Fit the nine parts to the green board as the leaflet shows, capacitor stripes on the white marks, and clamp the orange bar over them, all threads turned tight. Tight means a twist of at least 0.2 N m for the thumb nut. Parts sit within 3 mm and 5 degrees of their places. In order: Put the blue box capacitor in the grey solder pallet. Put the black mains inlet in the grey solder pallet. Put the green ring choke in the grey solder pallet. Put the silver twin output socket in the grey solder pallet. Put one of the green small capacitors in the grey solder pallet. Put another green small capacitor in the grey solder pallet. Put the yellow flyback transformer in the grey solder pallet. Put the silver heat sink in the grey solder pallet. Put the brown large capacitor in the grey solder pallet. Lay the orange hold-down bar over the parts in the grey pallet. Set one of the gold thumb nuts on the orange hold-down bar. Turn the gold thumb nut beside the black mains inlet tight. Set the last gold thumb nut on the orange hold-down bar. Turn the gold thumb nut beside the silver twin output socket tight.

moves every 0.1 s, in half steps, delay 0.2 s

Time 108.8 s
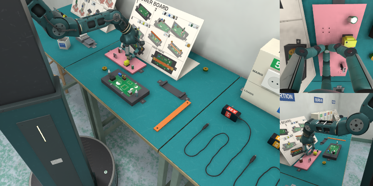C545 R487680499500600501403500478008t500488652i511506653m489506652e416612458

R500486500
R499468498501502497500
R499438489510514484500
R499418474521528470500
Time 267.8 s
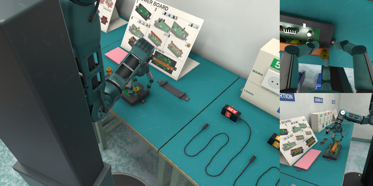C545 R498671428505600497543495410042t500471652i525514652m473515653e466621360

R484492490506484508500
R486492489506460508500
R493496494503436505500m507496497
R500500500501422502500m503498498
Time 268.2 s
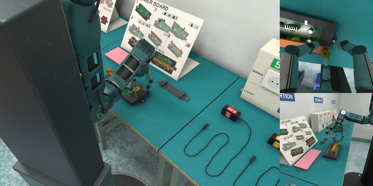C545 R496670427501600500550499413037t500471652i525514652m480511651e465621360

R503502501500420500500m500500499
R503504501500436500500m499501500
R501504502500458500500m497502501
R500504500498478501500m496502502
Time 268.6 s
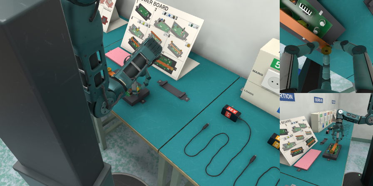C545 R495671426500600501587500451035t500471652i525514652m482510650e470621366

R500502500m496502502
Rm496503502
R499502498500500500500
Rt500499501
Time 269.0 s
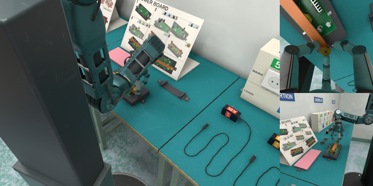C545 R495671426500600501593500464038t500472652i525514652m478513652e471621368

Rt500500501i499500500m501499500
R499498498t500501500i498499499m503498499
R498496496497500499500t500510496i487492495m514492494
Rt500520491i475486487m525486486
Rt500523489i472484483m527484483
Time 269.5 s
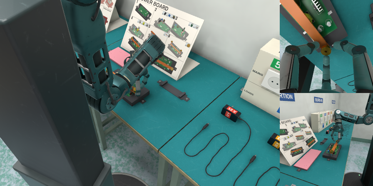C545 R495671426500600500593500464031t500475651i521512651m481511651e471621368

Rt500514493i480489488m520489488
Rt500507497i489493494m512493494
Rt500500501i498499500m503498499
Rt500492504i504502502m497502502
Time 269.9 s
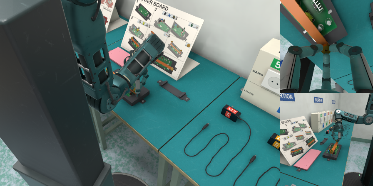C545 R495670426500600500593500464012t500486647i513508648m487507648e471621368

Rt500491504i505503502m496502502
Rt500490504i506504503m495503502
Rt500491504i503502502m496502502
R496512502t500493504i499500500m500500501
R495516503t500496503i495497499m504498499
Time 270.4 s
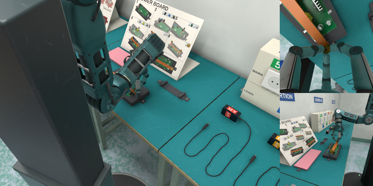C545 R496670426500600500593500464019t500485647i518510650m484509650e471621368

Ri494497498m506497498
Rt500496504i494497498m507496497
Rt500496504i494497498m508496497
hold
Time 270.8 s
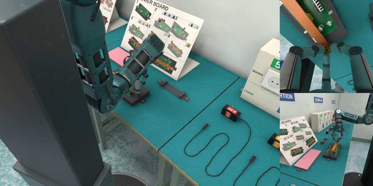C545 R495670426500600501593500464016t500487646i516509650m484509650e471621368

hold
Rt500493504i498499499m503498499
hold
R498516501497506499500
R498516501497542499500
R498516501498582501500
R498516501498604501500
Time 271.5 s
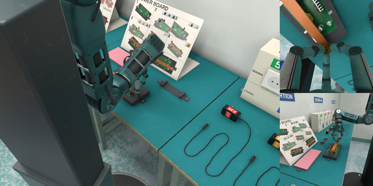C545 R495670426500600500592500460017t500487646i516509650m484509651e470621367

R498516501498608501500
R498516501498608501500
R498514501500600500500
R498514501499564498500
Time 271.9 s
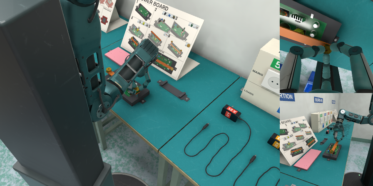C545 R495670426499600500542501409017t500487646i517510650m484509651e463620357

hold
R500514500498506501500t500495504i495497498m505497498
R500514500498502501500i494496497m506496497
R500514500498506501500t500496504i492496497m507496497
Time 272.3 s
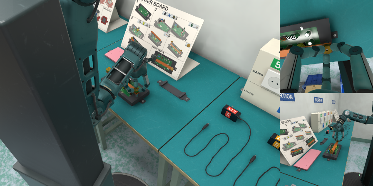C545 R495670426499600501506501400017t500487646i517510651m484509651e461620353

R500514500498528501500t500497503i492495496m508496496
R500514500498548501500
R500516500497538499500
hold
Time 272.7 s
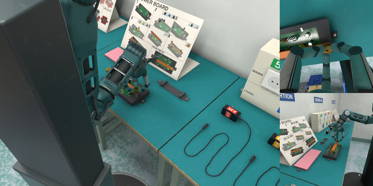C545 R495670426499600502493502400016t500488646i517510650m485509650e461619351

R500514500496504502500
hold
hold
R500508500i495497498m504498498
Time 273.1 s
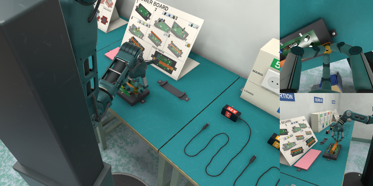C545 R495670426499600502481502402016t500488646i517510650m485509650e461619350

R500502500t500499501i498499500m501499500
R500502500t500500499i501500500m499500500
Rt500499499i501501500m498501500
Rt500498500i502501500m498501500
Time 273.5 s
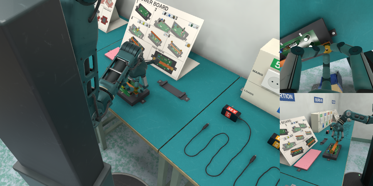C545 R495669426499600501481501402016t500487647i517510651m485509650e461619350

Rt500497501i502501500m498501500
hold
Rt500497501
hold
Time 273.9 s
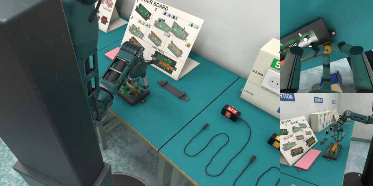C545 R495670426499600501481500402020t500487646i519511651m483510650e461619350

Rt500497501i499500500
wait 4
R498500501
hold
Rt500501500
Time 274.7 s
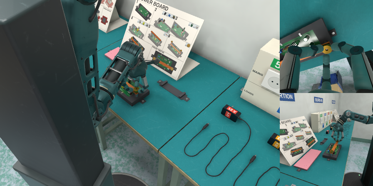C545 R495670426499600501481500402022t500484647i519511651m482510650e461619350

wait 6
Ri499500499
Rt500501499
hold
hold
Rt500501500
hold
hold
R499500498500462500500
R499500498499424498500
R500502500500406500500
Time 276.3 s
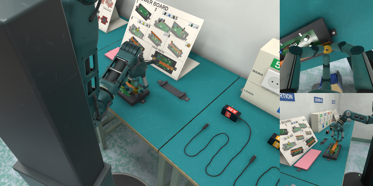C545 R495670426499600500490500400021t500485647i519511650m482510650e461619351

R498502501500404500500
R501502502500404500500t500499501i500500501
R501500502500406500500
R501500502498406501500
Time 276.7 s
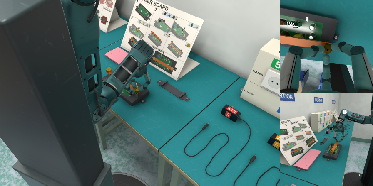C545 R494670426500600500556500417021t500485646i519511650m482510650e465621359

R501500502498412501500
R500502500500444500500
R500504500500478500500
R500504500
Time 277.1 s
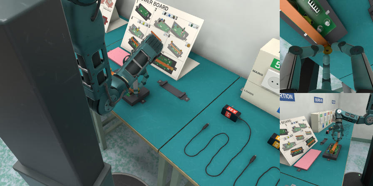C545 R494670426500600500592500461022t500485647i519511651m482510650e471621367

Rt500500499
hold
hold
R500502500i500500499
